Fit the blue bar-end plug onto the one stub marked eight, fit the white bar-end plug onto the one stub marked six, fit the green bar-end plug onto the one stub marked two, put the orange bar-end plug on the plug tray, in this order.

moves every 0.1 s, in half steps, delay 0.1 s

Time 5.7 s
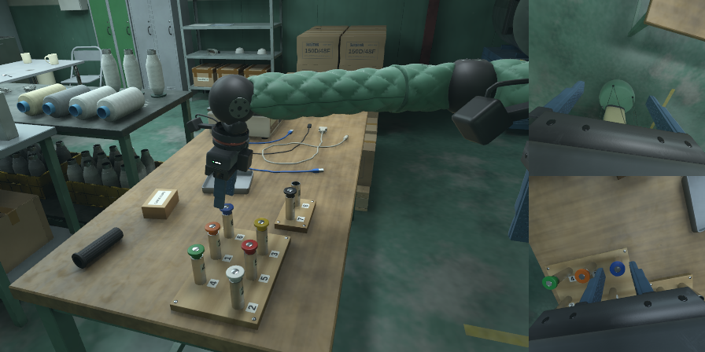C527 R475600412484598505529500596044e608549441 L557558307500600500528500596110e560542188

R506526499
R503512500
R503502500
hold
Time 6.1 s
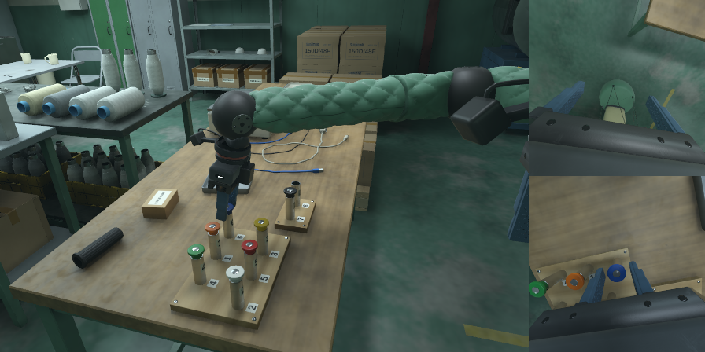C527 R476606411483598505529500596044e608553441 L557558307500600500528500596110e560542188

R503498503499500502460
R503498503499500502460e485498483
R503496503500500500460e483502479
R502494501500500500470e485506477
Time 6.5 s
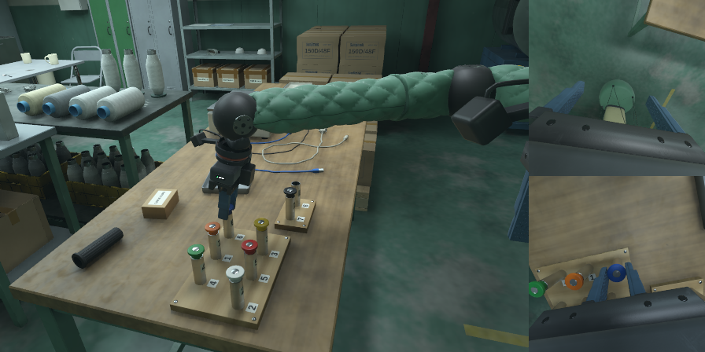C527 R476607411483598505528500596029e609552442 L557558307500600500528500596110e560542188

hold
hold
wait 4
R502490501
R502484501
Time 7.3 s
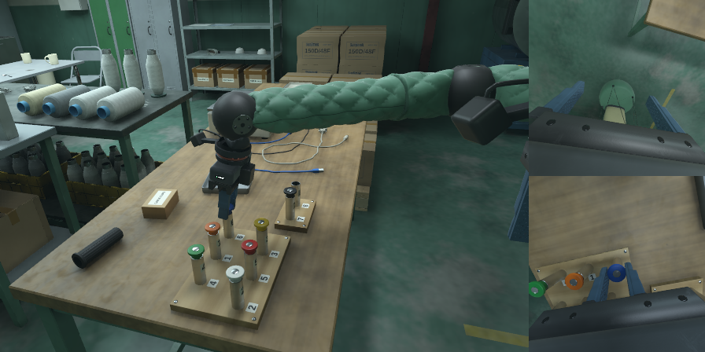C527 R476606411483599505528500596028e609552441 L557558307500600500528500596110e560542188

R502480501
R502478501
R504482501
R504484501
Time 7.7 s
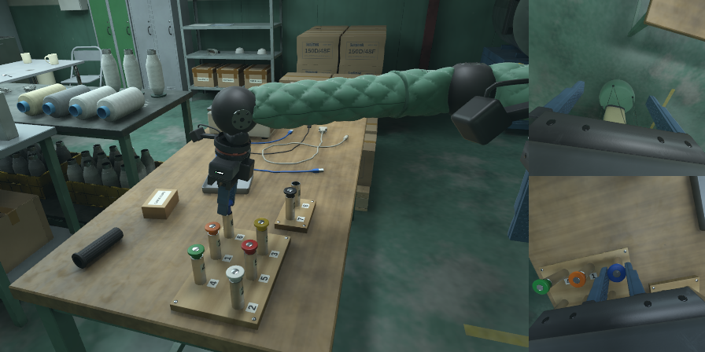C527 R475604411483598505529500596028e608551441 L557558307500600500528500596110e560542188

R502482501
R503476503
R512468507
R524458514
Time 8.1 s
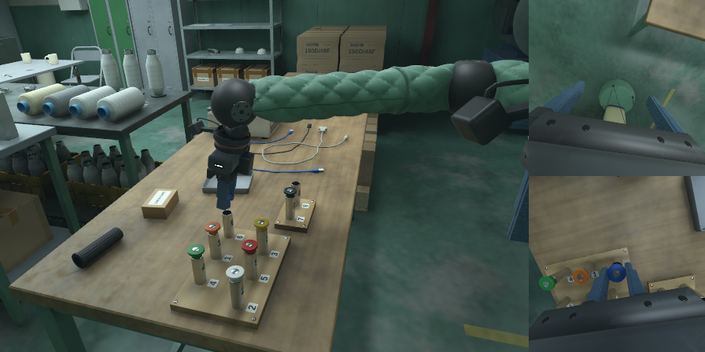C527 R476600412483598505529500596028e609549442 L557558307500600500528500596110e560542188

R545458533
R565466550e541496548
R579478561e552498560
R584488562e559504560
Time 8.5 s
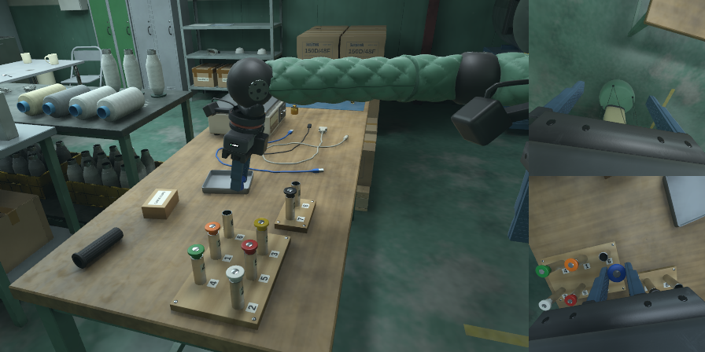C527 R485592418483598505529500596028e617546452 L557558307500600500528500596110e560542188

R588500566 L502498501
R585508563
R581522559
R568528552
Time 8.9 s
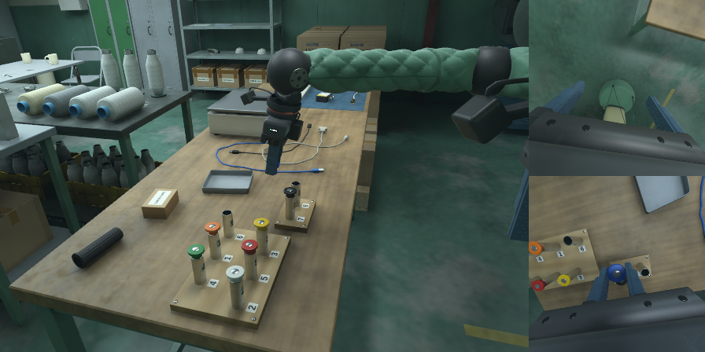C527 R503592432483598505528500596028e634547468 L557558307500600500528500596110e560542188

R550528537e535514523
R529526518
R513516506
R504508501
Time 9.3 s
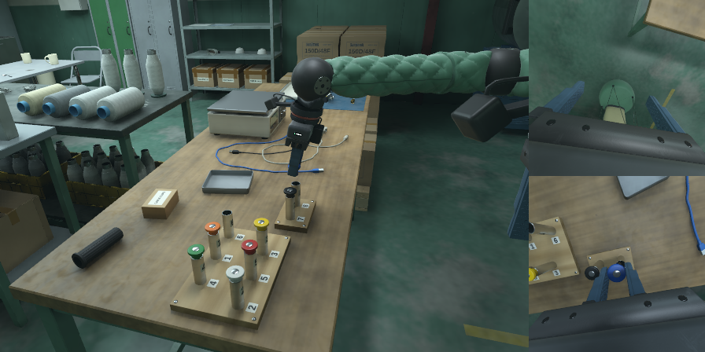C527 R514598441483598505528500596028e645550475 L557558308500600500528500596110e560542188

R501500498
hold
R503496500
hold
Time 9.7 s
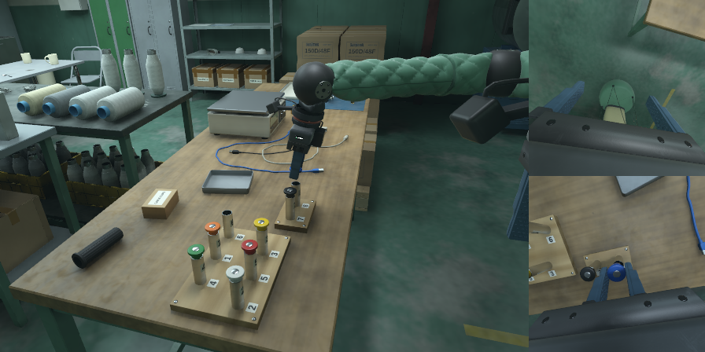C527 R514600441483598505529500596028e645551476 L557558308500600500528500596110e560542189

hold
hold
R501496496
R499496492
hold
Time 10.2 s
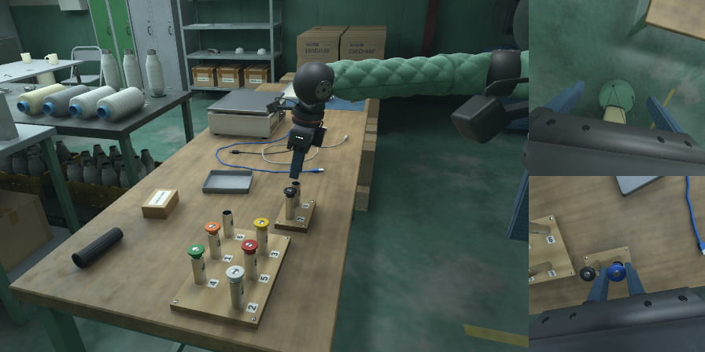C527 R514600441483598505528500596028e645551476 L557558308500600500528500596110e560542188

hold
hold
hold
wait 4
R504502501498500490500
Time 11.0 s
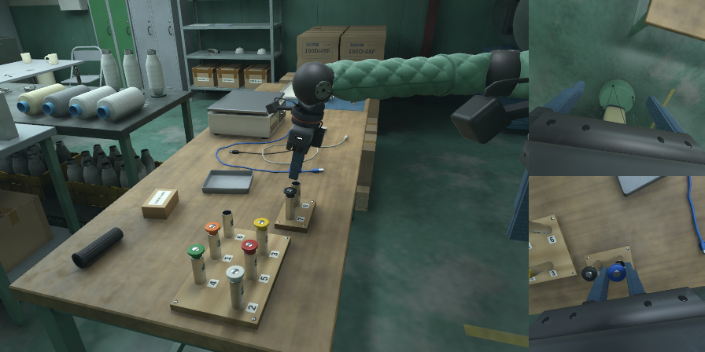C527 R514600441483598505528500596028e645551475 L557558308500600500528500596110e560542188

R507510503495500481500
R504512501495500483500
R504510501498500490500
R504506498
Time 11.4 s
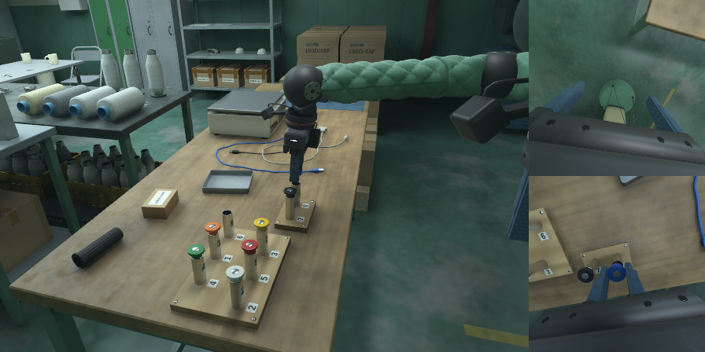C527 R515603441494600502529500596028e642551473 L557558308500600500528500596110e560542188

R504504498
R501502498
R501504498
R501506498
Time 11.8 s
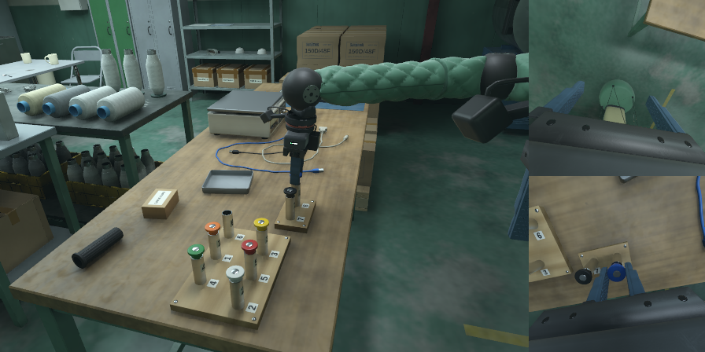C527 R515604441494600502528500596028e641552473 L557558308500600500528500596110e560542188

R501506498
R503504497
hold
R503498497498500499500
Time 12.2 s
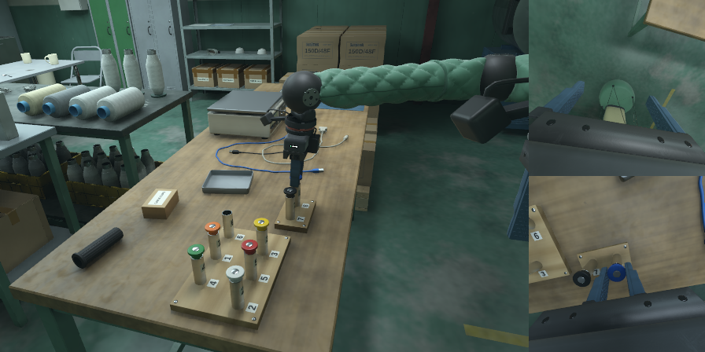C527 R515606441494600502528500596028e641553473 L557558308500600500528500596110e560542188

hold
hold
R503504497
R501512498
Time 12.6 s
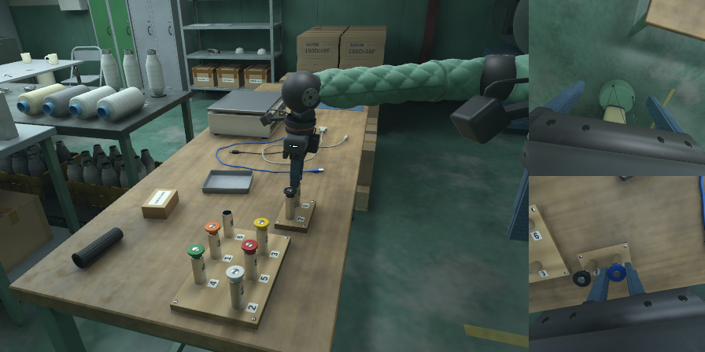C527 R515606441495600501528500596028e641553473 L557558308500600500528500596110e560542188

R501518498
R501520498
R501520498
R501524498
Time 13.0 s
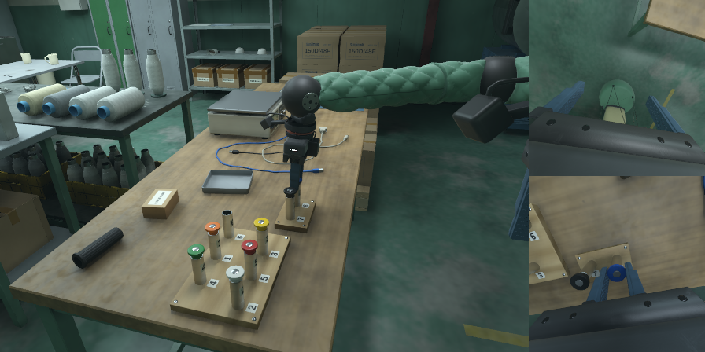C527 R515608441495600502528500596028e641554472 L557558307500600500528500596110e560542188

hold
hold
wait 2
R501506498
R501500498
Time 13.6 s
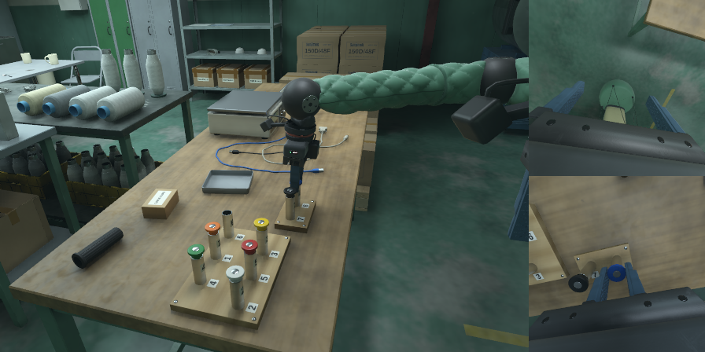C527 R515609441495600502528500596028e641555472 L557558307500600500528500596110e560542189

R501496498
R501492498
hold
hold
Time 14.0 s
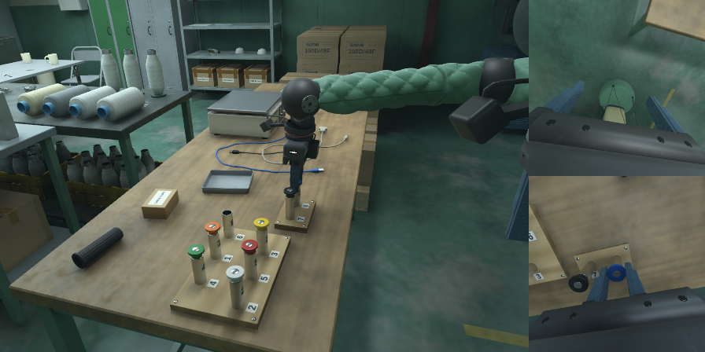C527 R515609441495600502528500596028e641555472 L557558308500600500528500596110e560542188

R501494498500500500517
R501496498
Re483498489
hold
hold
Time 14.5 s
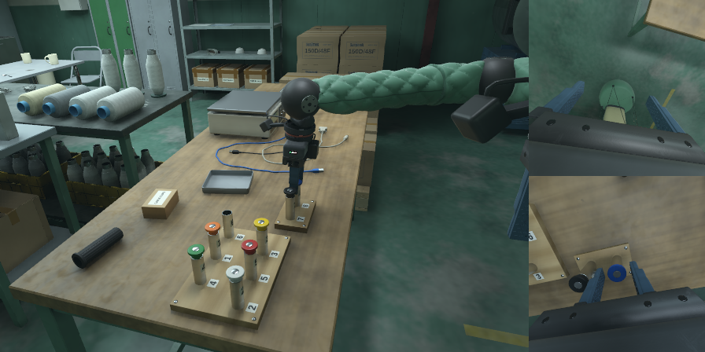C527 R515609441496600502528500596045e641554472 L557558308500600500528500596110e560542188

hold
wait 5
R503496500
hold
hold
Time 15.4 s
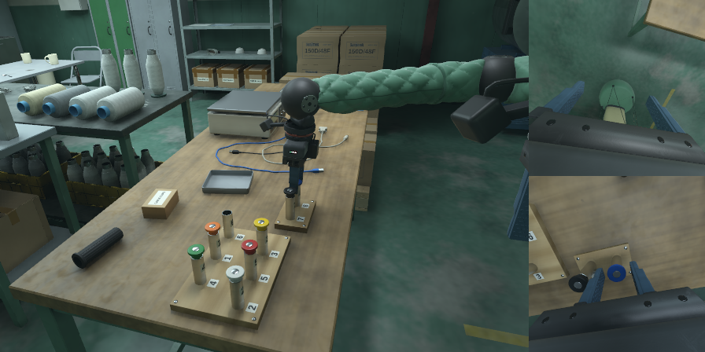C527 R515609442495600502528500596045e641553472 L557558308500600500528500596110e560542188

hold
R503484497500500500505
R503468497
R499452492
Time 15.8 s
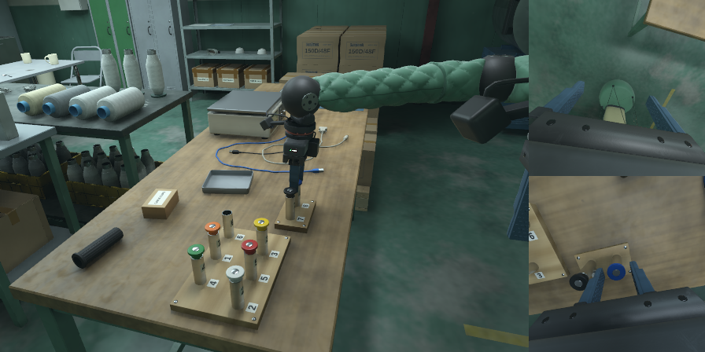C527 R515607442495600501528500596050e641553473 L557558308500600500528500596110e560542188

R495446478
R485446452
R475452426502500501500e449486462
R467464410500500503500e438486453
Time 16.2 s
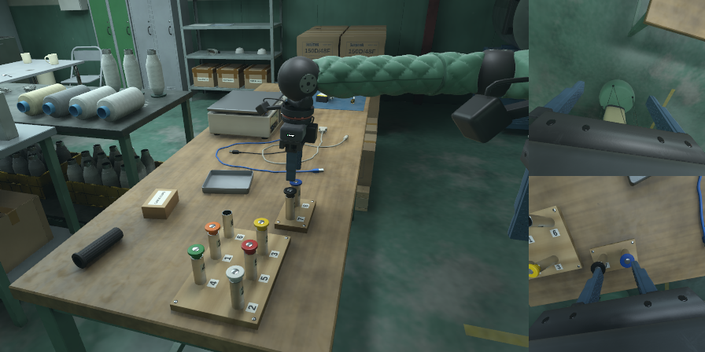C527 R512596434495600502528500596050e638549471 L557558308500600500528500596110e560542188

R467474404500500503500
R464480402501500506500
R464486402502500507500
R463490399502500507500e435500437
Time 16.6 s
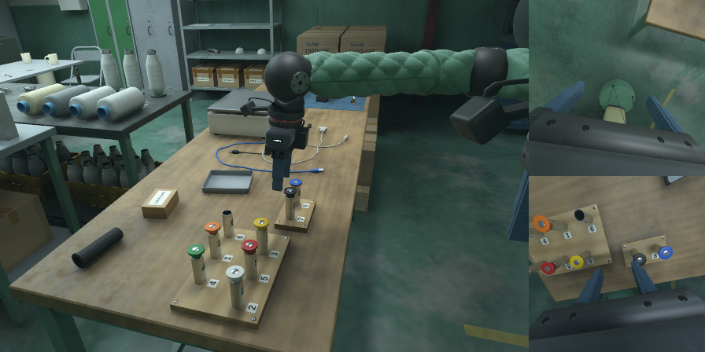C527 R504592413492600502529500596050e627547462 L557558307500600500528500596110e560542189

R465492400502500507500
R463496399502500507500
R462498400501500508500
R464502402502500507500e444508427
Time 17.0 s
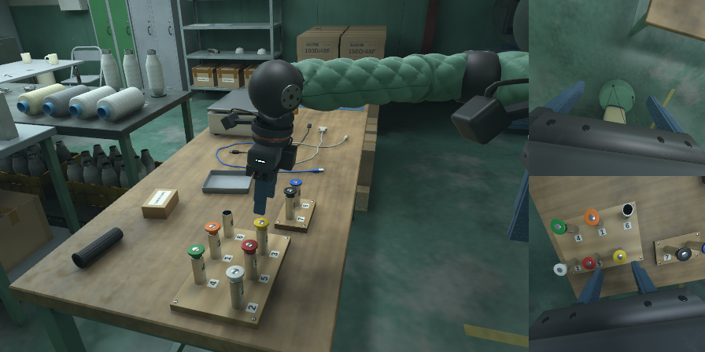C527 R495591391487599504529500596050e615546450 L557558307500600500528500596110e560543189

R466506401501500506500e442502422
R467510407
R473514419500498503500
R479510440
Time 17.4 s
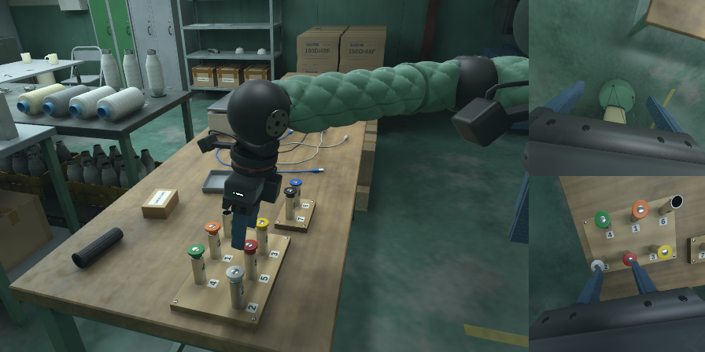C527 R487593370484599505528500596050e605547436 L557558307500600500528500596110e560542188

R488510460
R497508482
R501504493
hold
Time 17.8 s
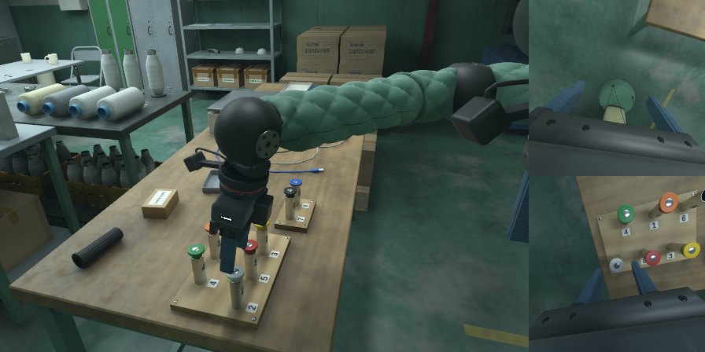C527 R484596362484599505528500596050e600548429 L557558307500600500528500596110e560542189

hold
R503496500
hold
R502496501
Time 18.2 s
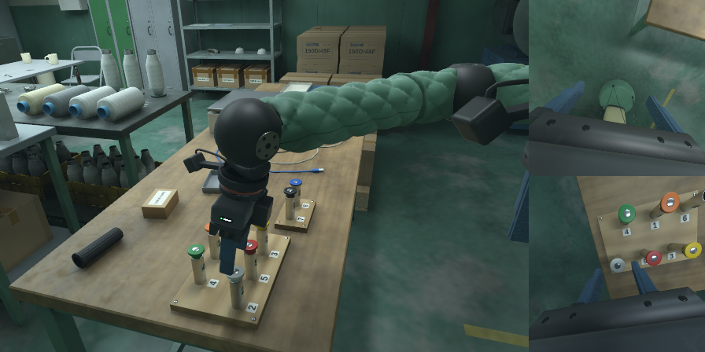C527 R484596362484599505528500596050e600549428 L557558307500600500528500596110e560542188

hold
R502502501500500500493
R502512501
R502524501
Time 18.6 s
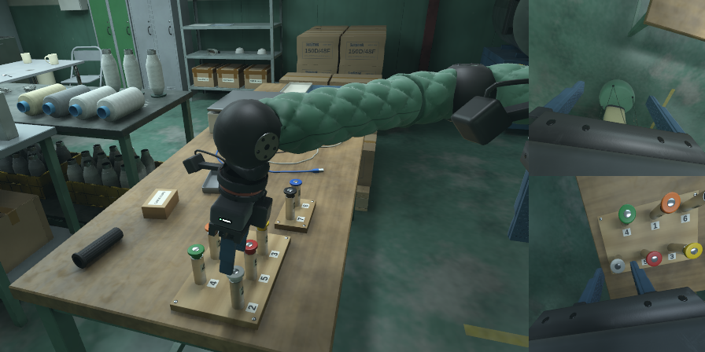C527 R484597362484599505528500596043e600549428 L557558307500600500528500596110e560542189

R503534503499502502500e493518487
R504536501e494518488
R503524503e493524484
R503512500e491516482
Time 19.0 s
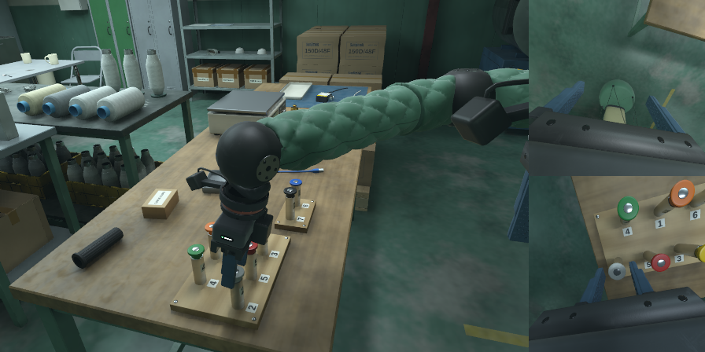C527 R484605362483598505529500596043e600551428 L557558307500600500528500596110e560542189

R504506501e491514482
hold
hold
hold
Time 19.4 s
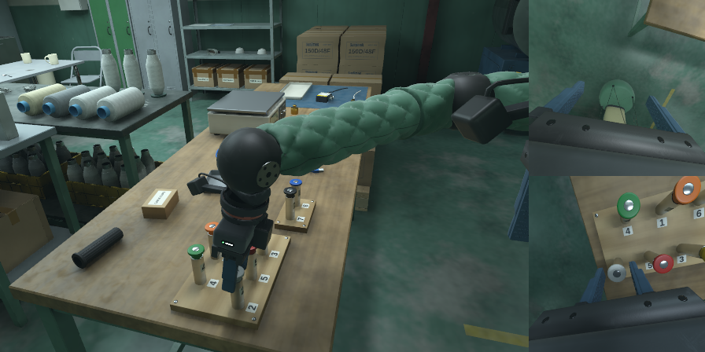C527 R484606362483598505529500596043e600553428 L557558307500600500528500596110e560542189

R502496501500500500460
R502496501500500500460
R502496501500500500460
R502496501500500500471
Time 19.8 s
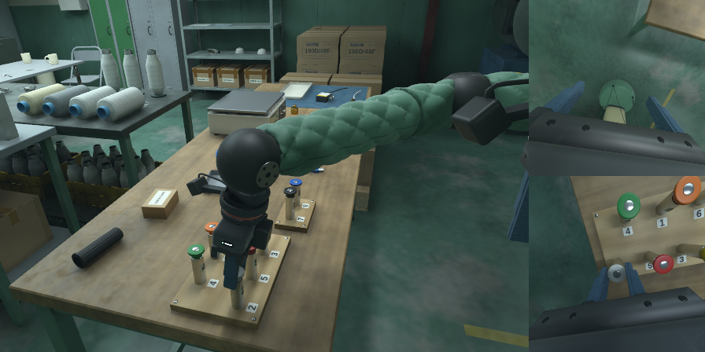C527 R484606362484599505529500596029e600553428 L557558307500600500528500596110e560542189

hold
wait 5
R503492503
R503486503
R502482501
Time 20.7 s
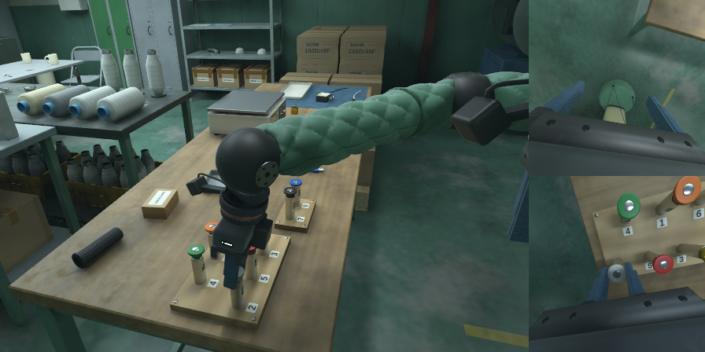C527 R484606362484599505529500596028e600553428 L557558307500600500528500596110e560542189

R503480500
R504482501
R503484503
R502482501
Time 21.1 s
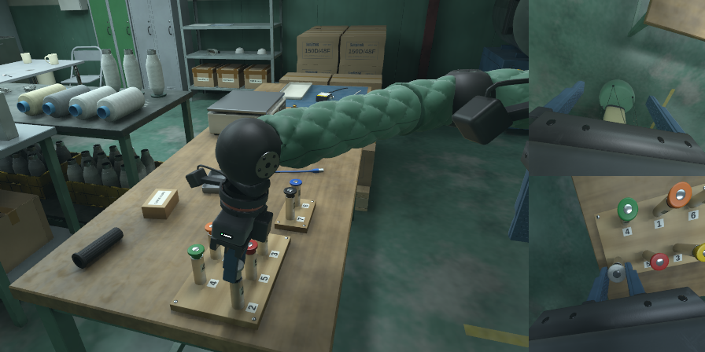C527 R484602362483599505529500596028e600552428 L557558307500600500528500596110e560542189

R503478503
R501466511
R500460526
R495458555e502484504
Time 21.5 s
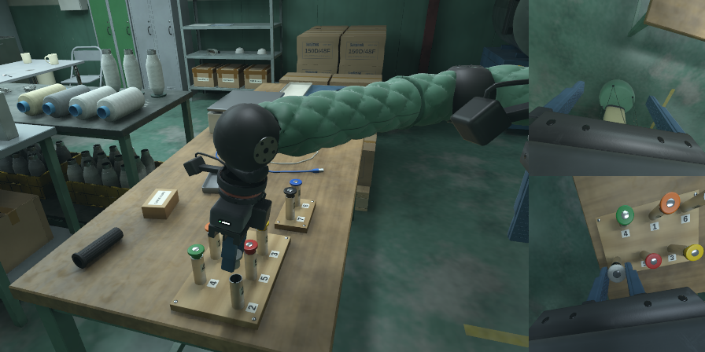C527 R483597364484599505529500596028e600550429 L557558307500600500528500596110e560542189

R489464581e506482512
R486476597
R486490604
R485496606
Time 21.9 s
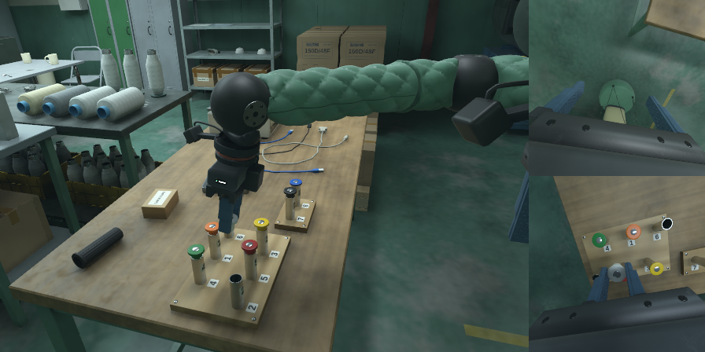C527 R480591382484599505529500596028e603546434 L557558307500600500528500596110e560543189

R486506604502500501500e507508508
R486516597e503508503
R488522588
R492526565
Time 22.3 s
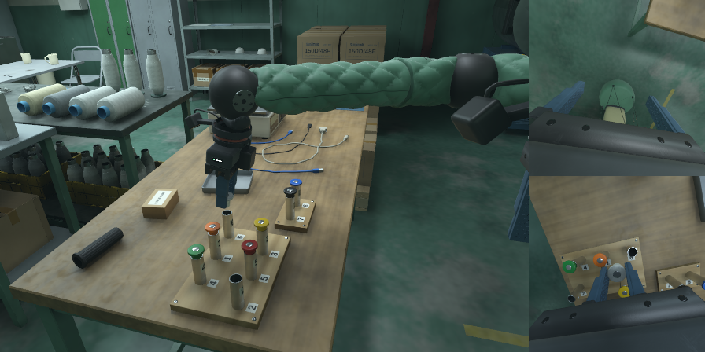C527 R477594404484599505528500596028e607546440 L557558307500600500528500596110e560542188

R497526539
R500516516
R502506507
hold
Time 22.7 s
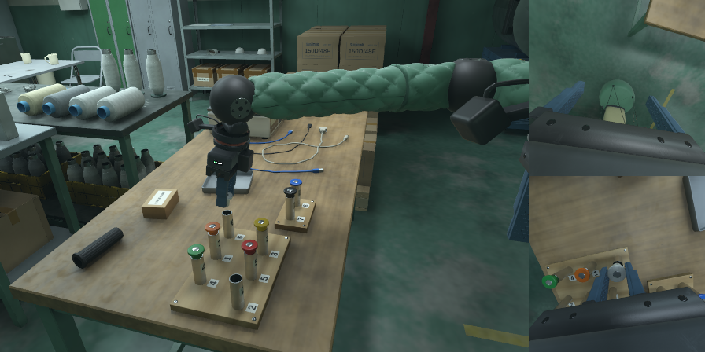C527 R475599411483598505528500596028e608549441 L557558307500600500528500596110e560542188

R503498500
hold
hold
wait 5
R504504501496500489500
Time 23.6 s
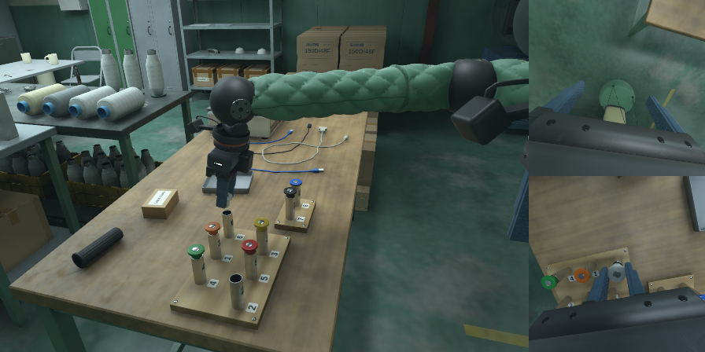C527 R475600411483598505528500596028e608549441 L557558307500600500528500596110e560542188

R506510499492500478500
R504512498495500481500
R506512499499500489500
R507508501
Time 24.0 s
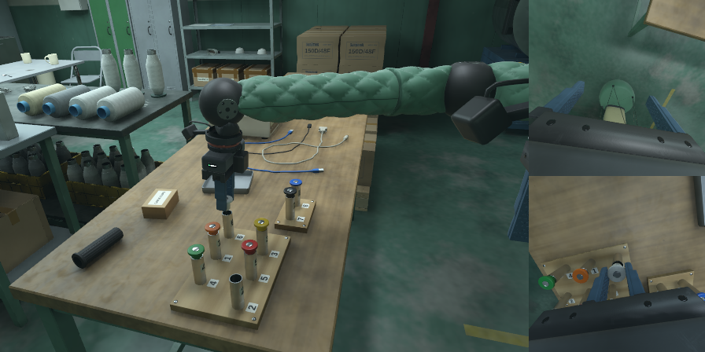C527 R475602411495600501528500596028e604549435 L557558307500600500528500596110e560542188

R506502502
R503502503
R502504501
R503506500
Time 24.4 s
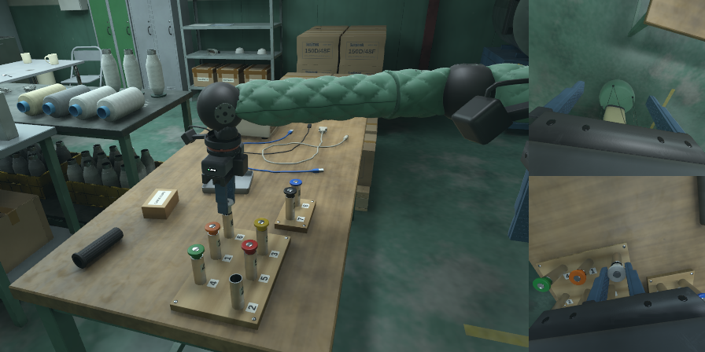C527 R476604411496600501528500596028e604550435 L557558307500600500528500596110e560542188

R503506500
R503504500
hold
hold
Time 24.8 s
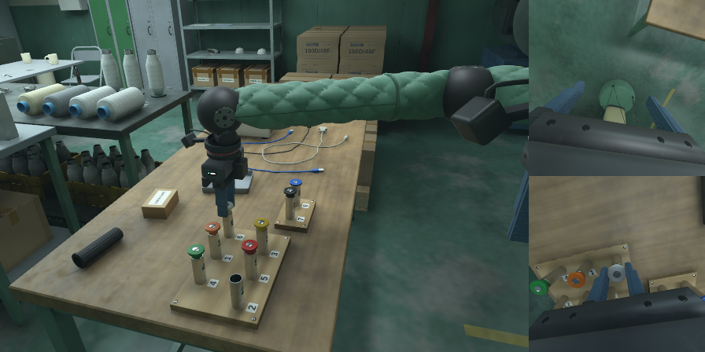C527 R476605411496600501528500596028e604551434 L557558307500600500528500596110e560542188

R503504500
R503512500
R503518500
R503522500
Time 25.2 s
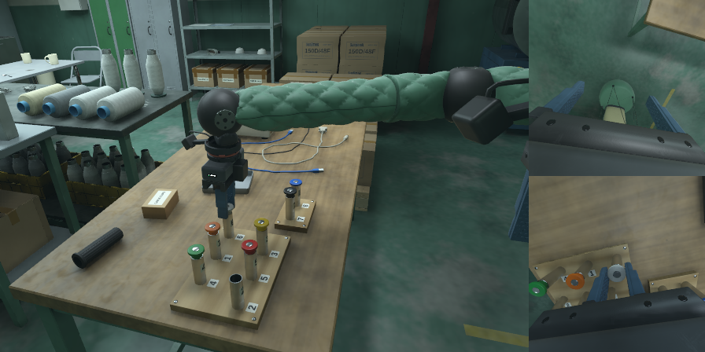C527 R476607411496600502528500596028e604551434 L557558307500600500528500596110e560542188

R503520500
R503522500e483510473
hold
hold
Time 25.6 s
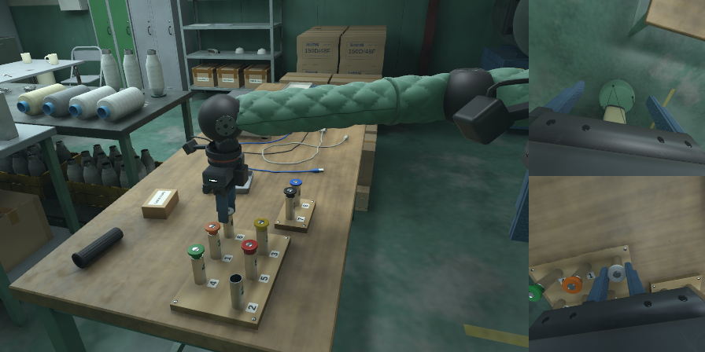C527 R476609411496600501528500596028e603552434 L557558307500600500528500596110e560542188

hold
R503506500
R503500500
R503494500
R503492500
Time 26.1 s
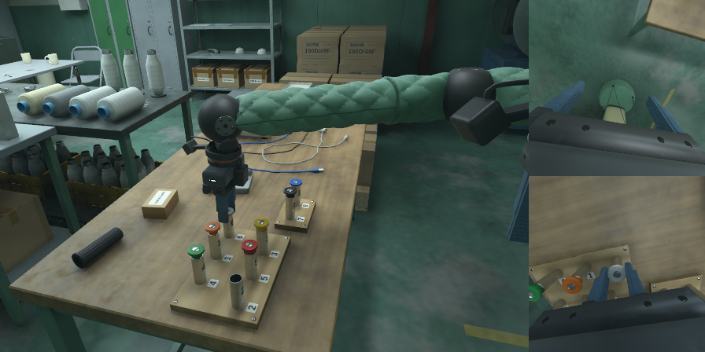C527 R476609411496600501528500596028e603552434 L556558307500600500528500596110e560542188

hold
hold
R503494500499500502518
R503496500
hold
